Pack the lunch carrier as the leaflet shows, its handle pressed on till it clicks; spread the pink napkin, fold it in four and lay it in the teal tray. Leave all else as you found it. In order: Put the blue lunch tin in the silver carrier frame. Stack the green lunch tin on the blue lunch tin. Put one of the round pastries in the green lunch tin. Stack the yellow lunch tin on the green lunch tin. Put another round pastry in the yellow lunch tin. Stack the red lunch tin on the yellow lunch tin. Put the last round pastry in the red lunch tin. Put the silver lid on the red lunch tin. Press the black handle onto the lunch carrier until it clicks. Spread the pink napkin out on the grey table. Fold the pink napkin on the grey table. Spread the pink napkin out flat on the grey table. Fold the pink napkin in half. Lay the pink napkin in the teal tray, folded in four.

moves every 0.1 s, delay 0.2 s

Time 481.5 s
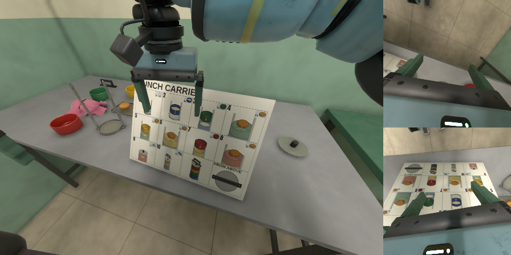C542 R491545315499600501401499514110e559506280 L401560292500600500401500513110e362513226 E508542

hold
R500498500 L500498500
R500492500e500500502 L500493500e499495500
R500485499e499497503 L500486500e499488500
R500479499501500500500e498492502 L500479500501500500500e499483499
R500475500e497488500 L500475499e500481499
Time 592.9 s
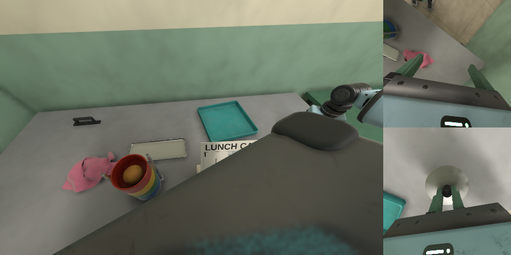C552 R637623343501600500587500452021e645549268 L377561236500600500412500452110e384513159 E471552

R452472499
R452472499
R453472499e496501519
R453472499500499500500e495502522
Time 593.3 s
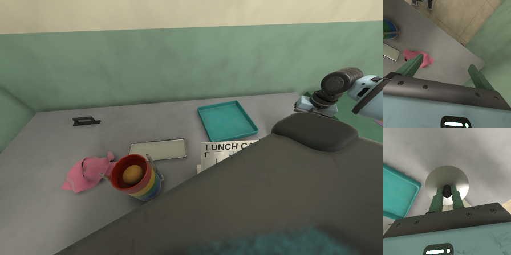C552 R617610342501600500587500452021e645547270 L377561235500600500412500452110e384513159 E471552

R452472499e493499526
R453473499e490497531
R453473499e488497533
R453472500
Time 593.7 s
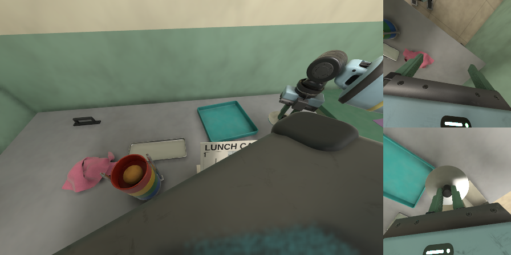C552 R596599341501600500588500452021e642547280 L377562235500600500412500452110e384513159 E471552

R452473499
R452472499
R453472499
R452472499
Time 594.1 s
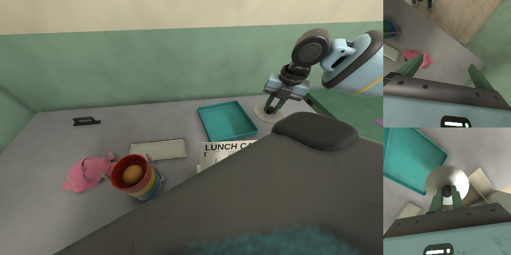C552 R576587341501600500588500452021e636545295 L377561235500600500412500452110e384513159 E471552

R452474498
R452476496
R452482492e466485531
R451488488e464484528
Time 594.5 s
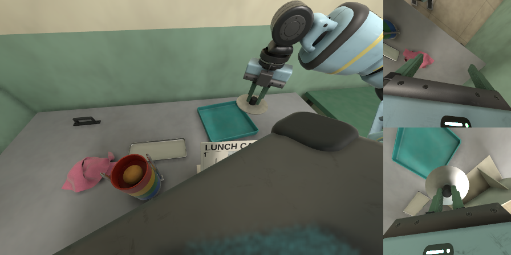C552 R555575340501600500588499452021e624540312 L377561235500600500412500452110e384513159 E471552

R450494484e462486526
R449498481e458489525
R449499479e456488522
R449500479
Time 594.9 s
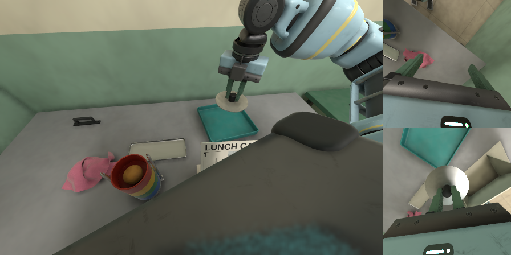C552 R534569335501600500588500452021e607534325 L377561235500600500412500452110e384513159 E471552

R449500479
R449501479
R449499480500499501500e448489509
R449500479
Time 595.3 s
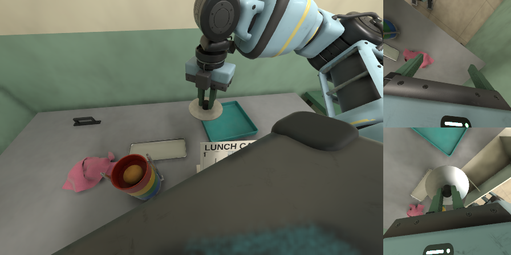C552 R512570327501600500588499452021e586530334 L377562236500600500412500452110e384513159 E471552

R450500479
R449500480
R449499480
R450500480e449493491
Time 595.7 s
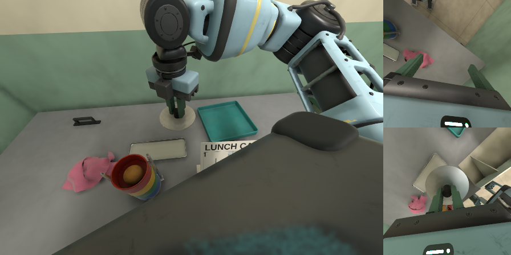C552 R490569317501600500588500453021e563526337 L377562236500600500412500452110e384513159 E471552

R449500479e449493487
R449500479e448495483
R450500479e450497480
R452503481e454501479
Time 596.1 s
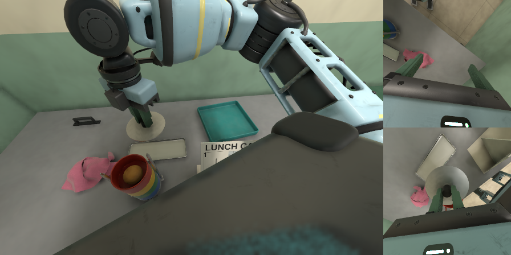C552 R468569308501600500588499453021e540523333 L377561235500600500412500452110e384513159 E471552

R460508485e463503481
R470512489
R483512494
R493511497
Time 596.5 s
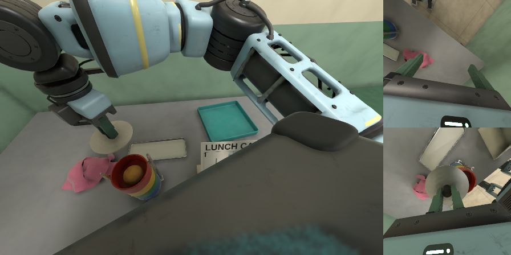C552 R448570300501600500588499453021e521523324 L377561235500600500412500452110e384513159 E471552

R498506499
R500504500
hold
hold
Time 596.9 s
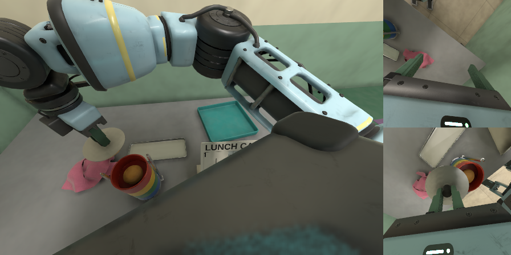C552 R443575298500600500588500453021e516526322 L377561235500600500412500452110e384513159 E471552

hold
R508500495
R517501489
R524501484
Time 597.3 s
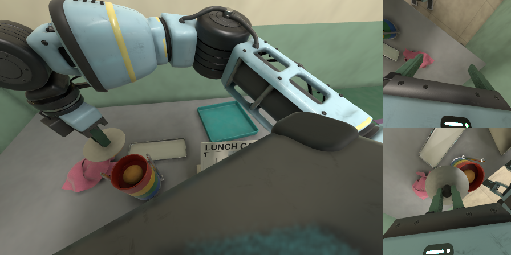C552 R443576298500600500588500453021e516526322 L377561235500600500412500452110e384513159 E471552

R527503482
R520506486
R510510493
R503515497
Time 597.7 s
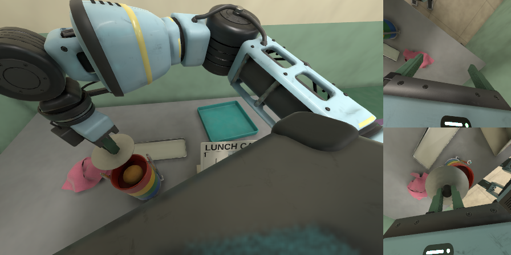C552 R452576292500600501588501453021e521526326 L377561235500600500412500452110e384513159 E471552

R502520498e500508502
R503520495e499507501
R505516491e500506501
R505512491e500505501
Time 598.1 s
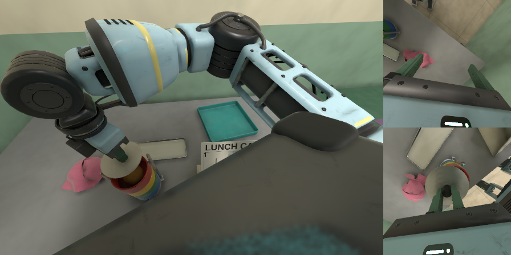C552 R455583290500600500588500453021e523529327 L377561235500600500412500452110e384513159 E471552

R503509494e500504501
R502508497e500504501
R500508498e499504500
R500508499e499504500
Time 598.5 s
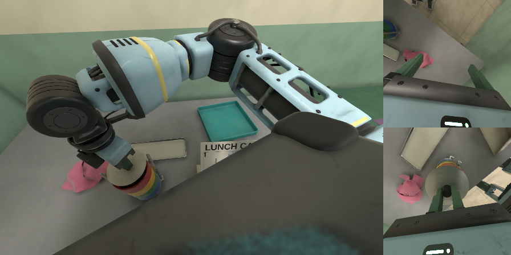C552 R457589287500600500588500453021e522531327 L377562235500600500412500452110e384513159 E471552

R500505500
R500502501
hold
hold
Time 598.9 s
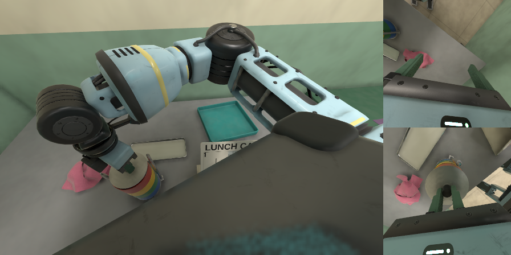C552 R457592287500600500588500453021e522533327 L377562235500600500412500452110e384513159 E471552

R500501500500500500519
hold
R500500500
hold
R500496500
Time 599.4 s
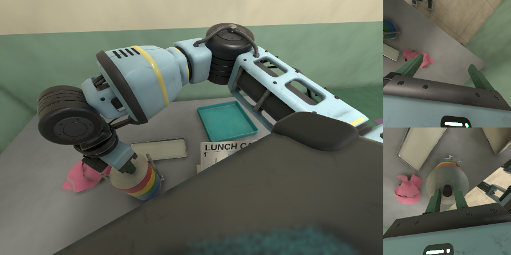C552 R457592287500600500588500453038e522533327 L377562235500600500412500452110e384513159 E471552

R500491500
R500481500
R500469500
R500465500
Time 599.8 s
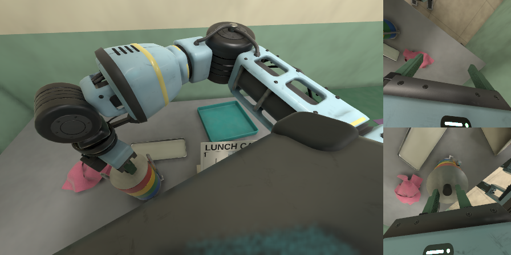C552 R457590287500600500588500453040e522532327 L377562235500600500412500452110e384513159 E471552

R500472500
R500483500
R500492501
Re500496499
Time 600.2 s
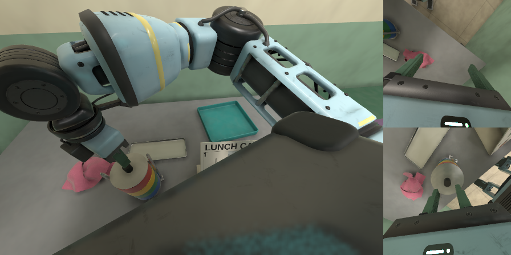C552 R457578287500600500588500453040e523526326 L377562236500600500412500452110e384513159 E471552

hold
hold
hold
E509500
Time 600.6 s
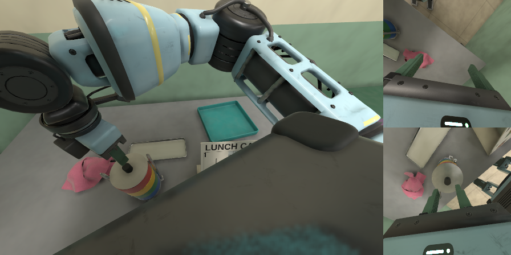C552 R457575287500600500588500453040e523524326 L377561235500600500412500452110e384513159 E471552

E533500
E565500
E590500
E597500
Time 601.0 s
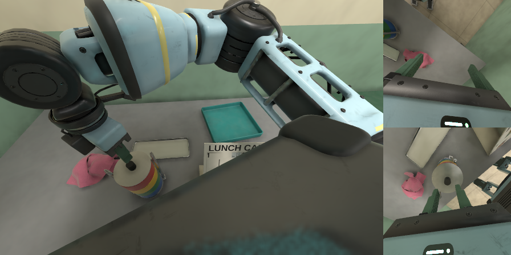C552 R461575290500600500585500447040e529524324 L378561244500600500409500458110e379513167 E475552

E581500
E551500
hold
hold
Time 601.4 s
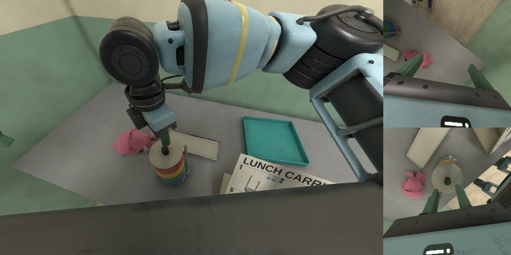C552 R485575301500600500559500419040e561524308 L391561290500600500400500494110e364513218 E497552

hold
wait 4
L499500500
L497501501500499499500
L495502502501497498500
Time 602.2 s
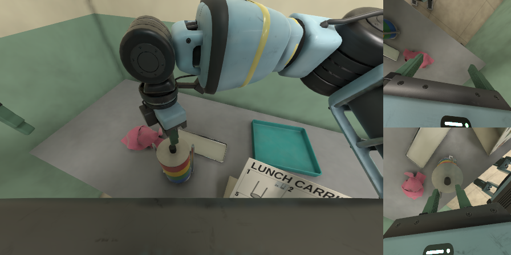C552 R488575302500600500555500416040e565524305 L394561296500600500400500500110e363513225 E500552

R499500500 L492503503501496497500
L490504503502495496500
L489507504502494495500
L489508506502494495500e493522499
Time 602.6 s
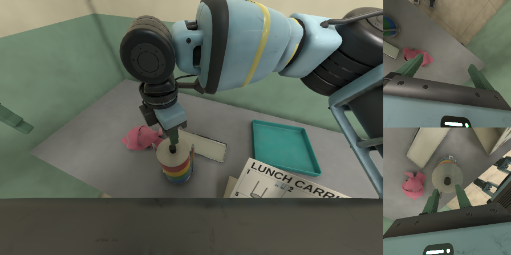C552 R488575302500600500555500416040e565524305 L392562296502600501400503496110e362516225 E500552

L488510508501493495500e493524501
L488512509501493494500e494525503
L490515511501493493500e494529504
L493516513501494492500e495530508
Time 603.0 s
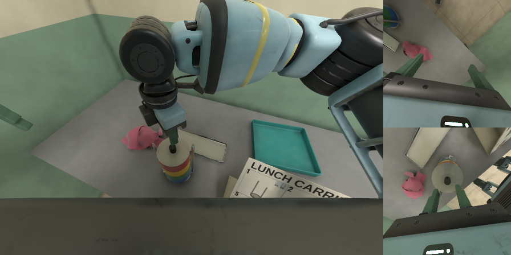C552 R488575302500600500555500416040e565524305 L387565299510599504401511487110e359525224 E500552

L495518515500494493500e497529513
L498519518499495493500e498530517
L502520520499496493500e499530521
L506518523499497494500e502528525
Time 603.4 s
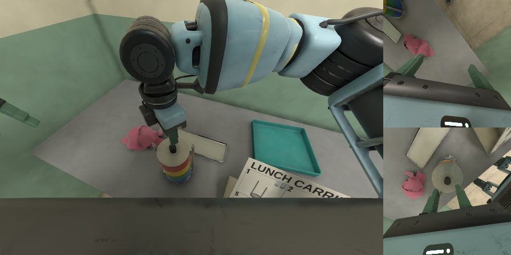C552 R488575302500600500555500416040e565524305 L383572304521598507405522478110e357537227 E500552

L510518526498499496500e504523528
L514516528498500497500e507519534
L517513529498501499500e509515535
L519510529498501500500e511510536
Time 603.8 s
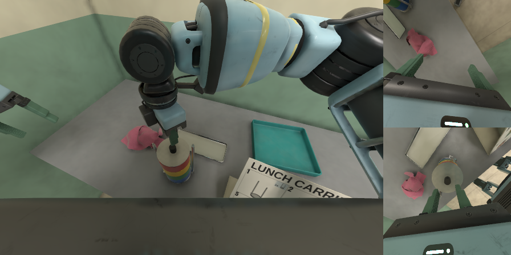C552 R488575302500600500555500416040e565524305 L386581314529595505408530473110e358549238 E500552

L520506530498502502500e513505537
L521503529498502503500e514500537
L521500529498503505500e516496537
L520497527499503506500e516492534
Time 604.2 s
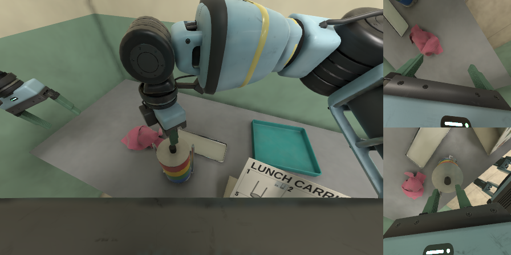C552 R488576303500600500555500416040e565524305 L393585327530595501408529474110e363554253 E500552

L519493525500502507500e517488532
L517491523500502508500e517487528
L515488521501502508500e517485526
L512489519501501508500e515484521
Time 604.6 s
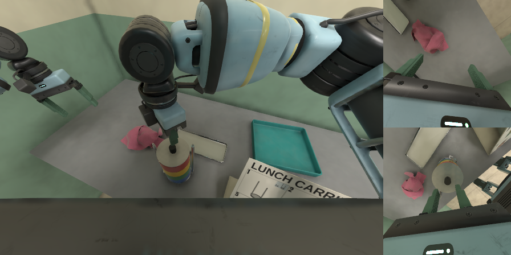C552 R488575302500600500555500416040e565524305 L402584338521598498405520477110e370551268 E500552

L510488516501501508500e514484518
L508488514501501508500e513485515
L506488512501500507500e511486511
L505490509501500505500e509489509
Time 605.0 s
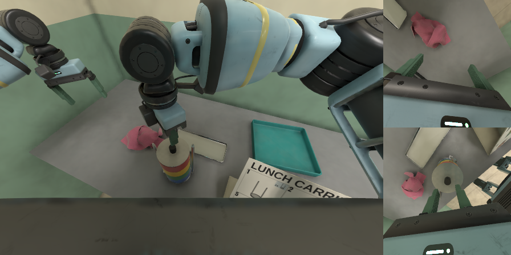C552 R488575302500600500555500416040e565524305 L408579347510600498403509479110e376544278 E500552

L503493506501500504500e506492505
L502495504
L501497502501500501500
hold
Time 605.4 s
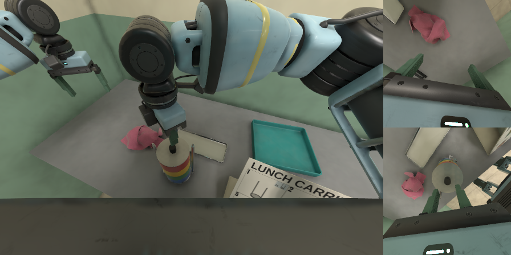C552 R488575302500600500555500416040e565524305 L410575351501600499402501479110e380539282 E500552

hold
hold
B500501499
B501503496
B502507492
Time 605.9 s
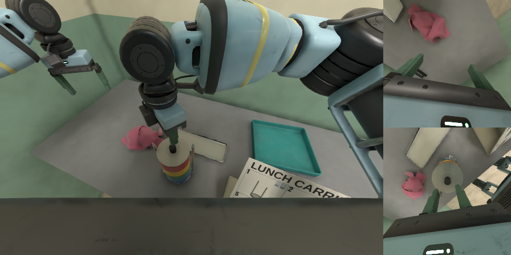C552 R488575302500600500555500416040e565524305 L410574351500600500402500479110e381539282 E500552

B503512487
B504517482
B505520477
B506523474
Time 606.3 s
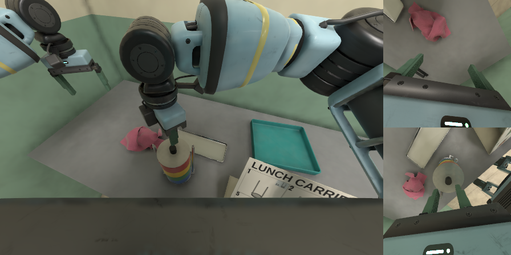C552 R488575302500600500555500416040e565524305 L410574351500600500402500479110e380539282 E500552

B507527470
B508530466
B509532463
B510534462
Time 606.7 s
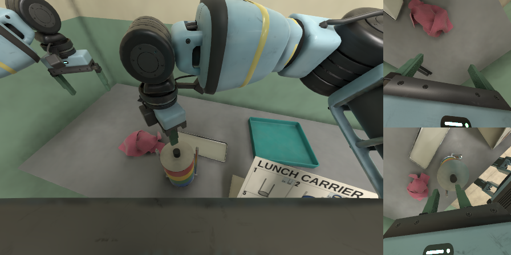C552 R488575302500600500555500416040e565524305 L410574351500600500402500479110e381539282 E500552

B510536460
B510537458
B510538456
B511538456
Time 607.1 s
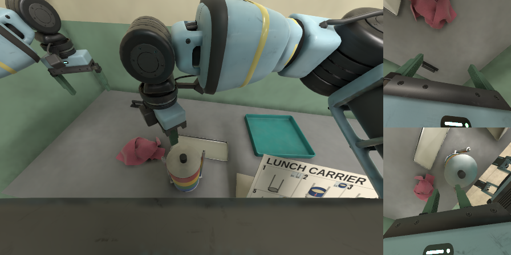C552 R488575302500600500555500416040e565524305 L410574351500600500402500479110e381539282 E500552

B511538457
B510537458
B510536458
B510534460
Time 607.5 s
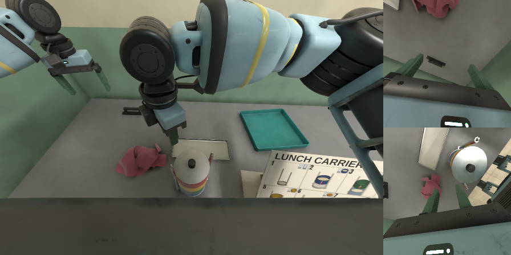C552 R488575302500600500555500416040e565524305 L410574351500600500402500479110e381539282 E500552

B509533462
B508531466
B507528469
B506524472
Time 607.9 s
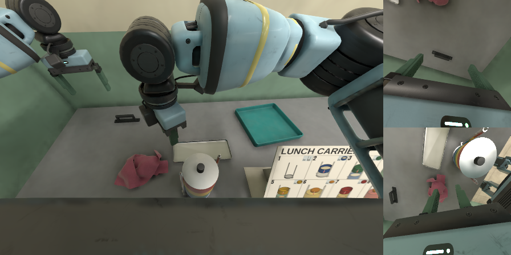C552 R488575302500600500555500416040e565524305 L410574351500600500402500479110e381539282 E500552

B505521476
B505517481
B504513485
B502509489
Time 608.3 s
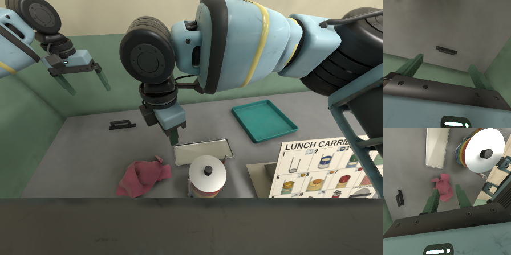C552 R488575302500600500555500416040e565524305 L410574351500600500402500479110e381539282 E500552

B501505494
hold
hold
hold
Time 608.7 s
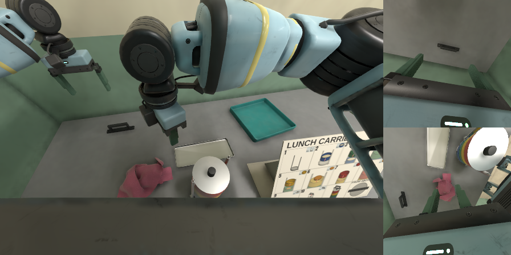C552 R488576302500600500555500416040e565524305 L410574351500600500402500479110e381539282 E500552

hold
hold
R506500499 L499506501
R515499499 L498514503
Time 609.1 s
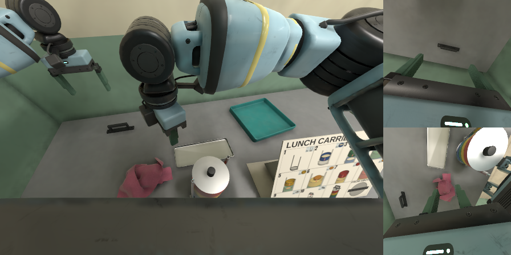C552 R488575302500600500555500416040e565524305 L410574351500600500402500479110e381539282 E500552

R527498498 L496525506
R537497497 L494533508
R545497497 L493542510
R550497496e550499490 L492547511
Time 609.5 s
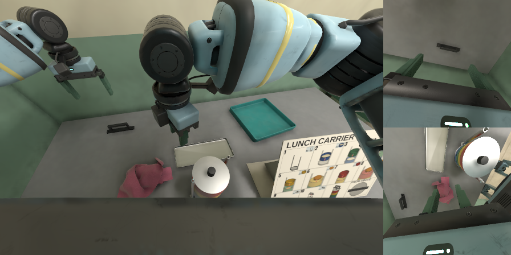C552 R497575302500600500555500416040e571524305 L409582353500600500402500479110e381541283 E500552

R553497496e552500486 L491550512
R553496496e553502482 L491548511
R553496496e552503478 L492544510
R553497495 L494538509
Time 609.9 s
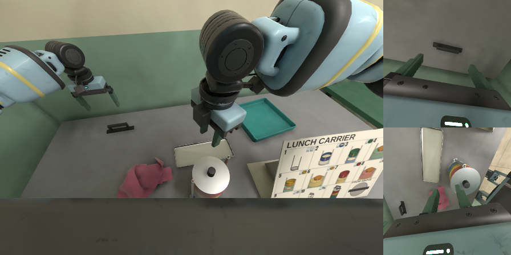C552 R518573300500600501555501416040e592525301 L405602358500600500402500479110e382549284 E500552

R553497495 L495528506
R552496496 L498516504
R552496496 L499507502
R553497496 L499504501
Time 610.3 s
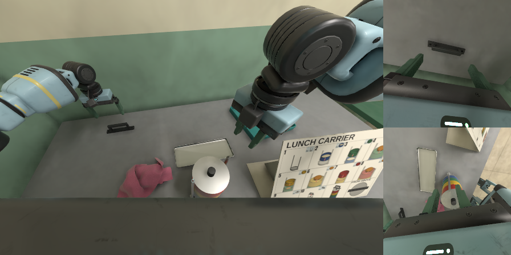C552 R541572298500600500555501416040e614527290 L402616361500600500402500479110e385556286 E500552

R552497496e539507456
R552497496
R552496496
R553496496
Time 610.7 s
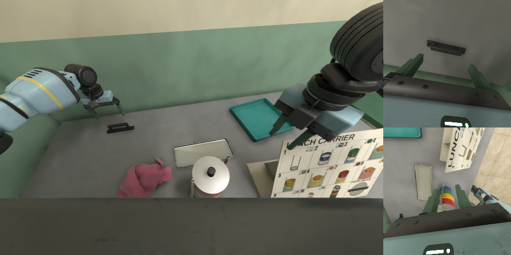C552 R564571297500600500555500416040e633532273 L402618362500600500402500479110e386557286 E500552

R553496496
R551496496
R547497497
R541498497
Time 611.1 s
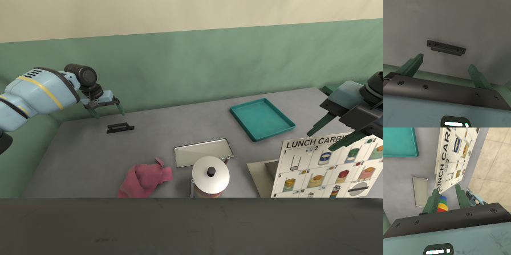C552 R586569295499600500555500417040e644537253 L402618362500600500402500479110e386557286 E500552

R529498498
R518499499
R509499500
hold
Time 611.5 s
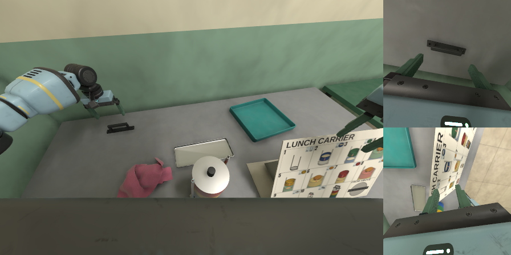C552 R602568293499600500555500416040e648540239 L402618362500600500402500479110e386557286 E500552

R501500500
hold
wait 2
L501507499
L502515498
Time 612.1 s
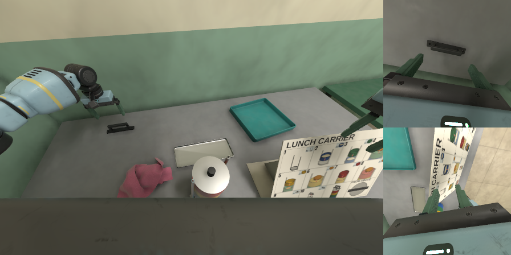C552 R604568293500600500555500416040e649541237 L402618362500600500402500479110e386557286 E500552

L503525497e502507500
L503530497500499500500
L502532497
L501530498
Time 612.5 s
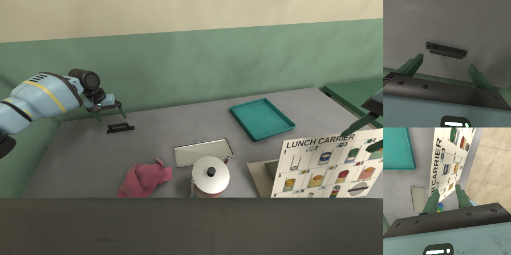C552 R604568293500600500555500416040e649541237 L403624361500600500402500479110e386559286 E500552

L500523500
L500517500
L500509500
hold
